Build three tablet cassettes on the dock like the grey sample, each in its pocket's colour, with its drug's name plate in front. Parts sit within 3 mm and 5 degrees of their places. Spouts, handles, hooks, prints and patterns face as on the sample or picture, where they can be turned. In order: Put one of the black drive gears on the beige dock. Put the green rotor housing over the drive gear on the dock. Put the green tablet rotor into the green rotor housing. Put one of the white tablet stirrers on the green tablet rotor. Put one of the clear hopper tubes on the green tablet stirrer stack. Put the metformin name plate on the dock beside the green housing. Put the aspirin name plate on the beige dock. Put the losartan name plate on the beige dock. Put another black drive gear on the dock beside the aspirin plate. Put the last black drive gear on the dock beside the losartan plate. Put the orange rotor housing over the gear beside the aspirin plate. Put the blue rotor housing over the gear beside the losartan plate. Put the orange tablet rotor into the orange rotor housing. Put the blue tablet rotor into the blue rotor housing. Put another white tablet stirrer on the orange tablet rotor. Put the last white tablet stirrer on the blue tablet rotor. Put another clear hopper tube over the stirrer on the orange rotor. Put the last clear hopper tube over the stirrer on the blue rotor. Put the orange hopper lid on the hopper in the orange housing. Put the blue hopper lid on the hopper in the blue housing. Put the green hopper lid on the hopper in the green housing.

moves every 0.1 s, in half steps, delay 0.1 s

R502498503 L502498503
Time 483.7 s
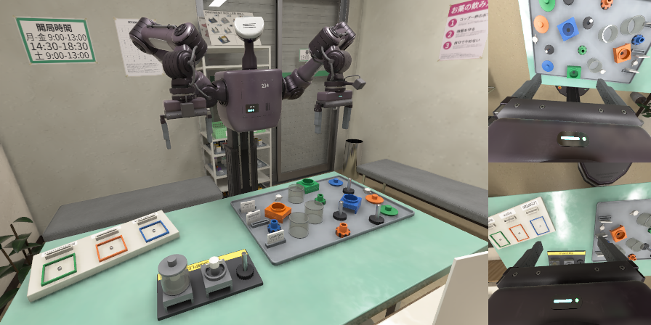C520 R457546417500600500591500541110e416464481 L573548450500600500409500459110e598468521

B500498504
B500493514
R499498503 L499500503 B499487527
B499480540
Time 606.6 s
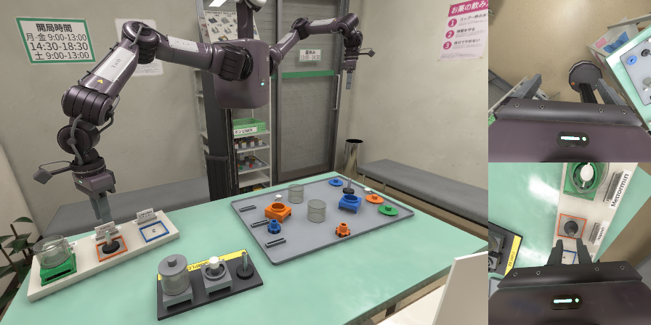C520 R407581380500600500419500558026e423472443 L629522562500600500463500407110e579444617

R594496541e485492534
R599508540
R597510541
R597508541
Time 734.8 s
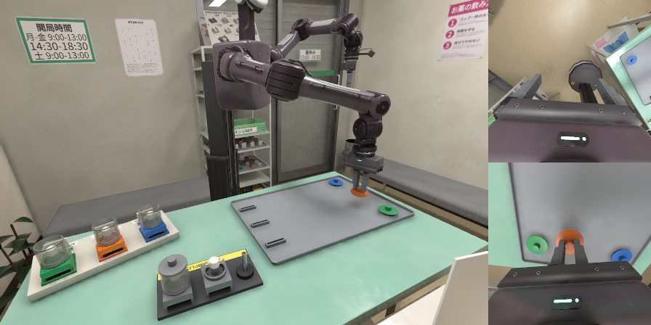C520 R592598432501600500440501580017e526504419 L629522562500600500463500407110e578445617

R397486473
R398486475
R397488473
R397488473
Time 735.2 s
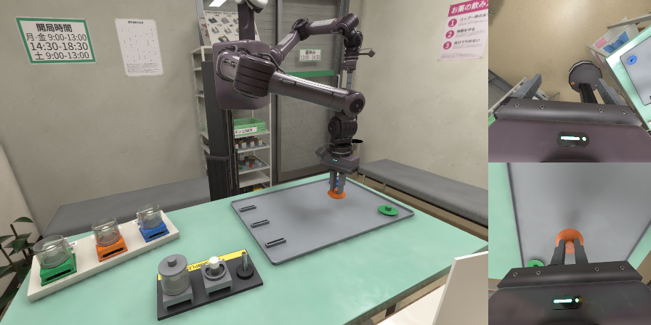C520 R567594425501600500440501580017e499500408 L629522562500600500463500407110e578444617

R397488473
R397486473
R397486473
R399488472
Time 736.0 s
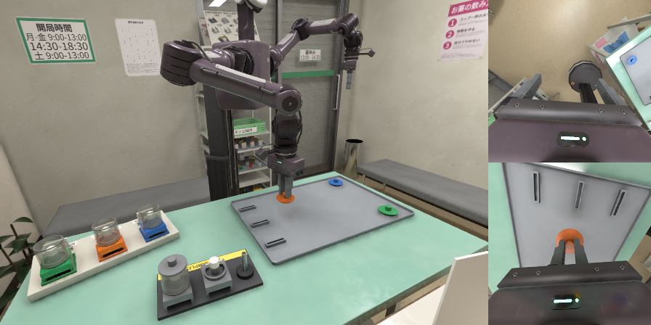C520 R522589413500600500440500580017e454489413 L629522562500600500463500407110e578444617

R398488475e417476547
R398488475e422478553
R400486474e429474557
R399486472e440474557
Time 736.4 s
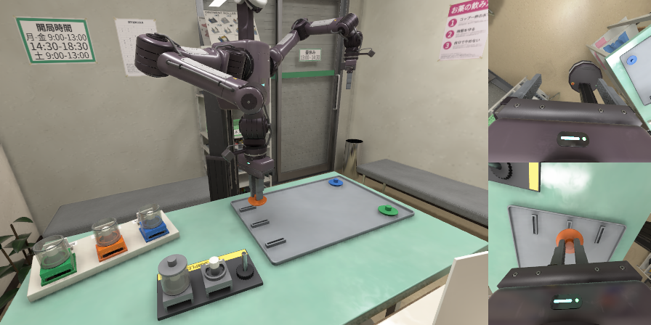C520 R502587407500600500440500580017e440485422 L629522562500600500463500407110e579444617

R399488472e446474558
R398488475e453476559
R398486475
R398486475
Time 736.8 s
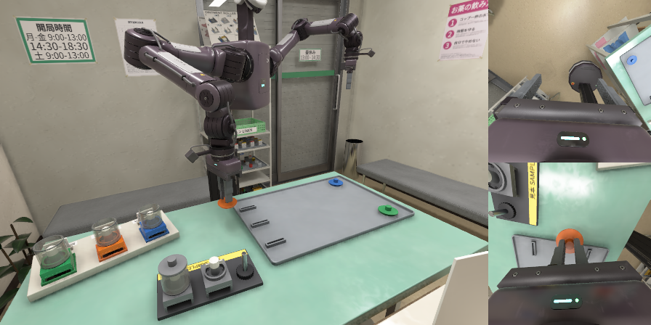C520 R477584400500600500440500580017e425477439 L629522562500600500463500407110e579445616

R400486474
R397486473e481482539
R397486473e486486531
R397488473e491486524
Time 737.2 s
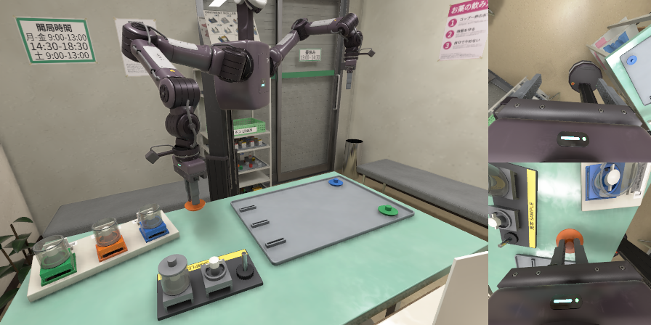C520 R457581394500600500440500580017e422473446 L629521562500600500463500407110e579445616

R398488475e495488516
R400486474e499488510
R398486475e503490501
R398488475e504494495
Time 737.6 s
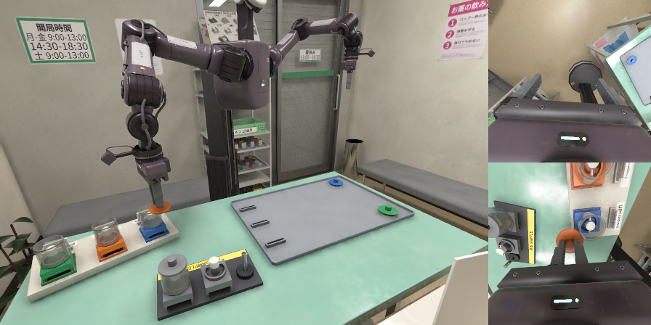C520 R432578388500600500440500580017e420470450 L629522562500600500463500407110e579444616

R400492474e506498490
R400496474e509506479
R408502476
R423510482
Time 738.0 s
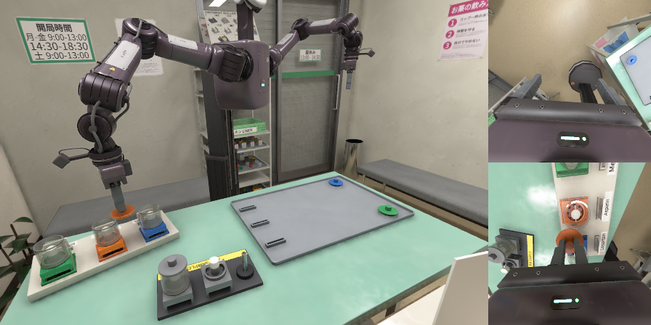C520 R413578382501600500440500580017e422470448 L629522562500600500463500407110e579444616

R446514487
R472514495
R490512499
R497506502
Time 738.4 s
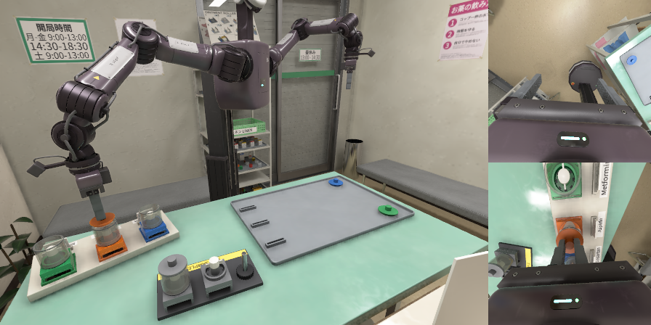C520 R403581379500600500440500580017e423474443 L629521561500600500463500407110e579444616

R498502504
hold
hold
hold
hold
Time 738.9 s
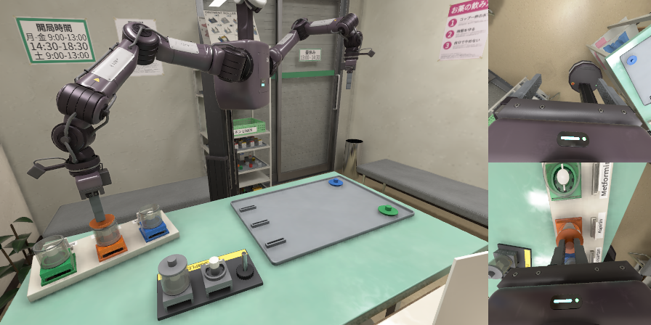C520 R403582379500600500440500580017e423474442 L629522562500600500463500407110e579444616

hold
R503498505
hold
hold
hold
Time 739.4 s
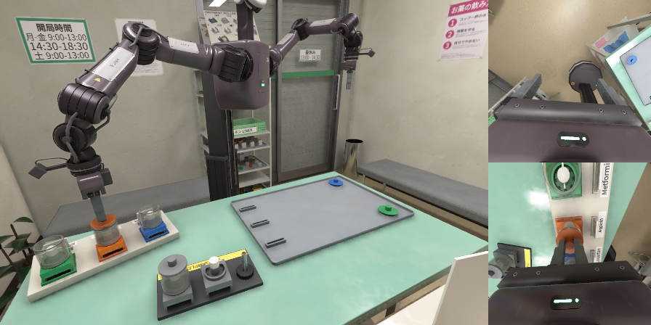C520 R404582379500600500440500580017e423474443 L629522562500600500463500407110e579444616

R499494503501500497500
R499490503
R499490503502500496500
R498492504502500496500
